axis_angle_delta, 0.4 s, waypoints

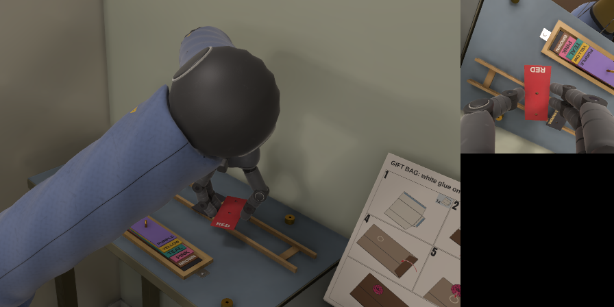R 639 -136 78, 1 -1 -100, -66 75 -1, 46, tips 0 -35 176, 15 33 178, -15 34 178. Base. Camera 90 -1007 775, 46 74 -48, 86 -51 4

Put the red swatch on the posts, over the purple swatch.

position: -5.9 3.8 0.0; rotation: 0.00 0.01 1.00 25.3; gripper: 4.4; thumb: 0.0 0.1 0.0; index: 0.0 0.0 0.0; middle: 0.0 -0.1 0.0
base: 0.0 0.0 0.0
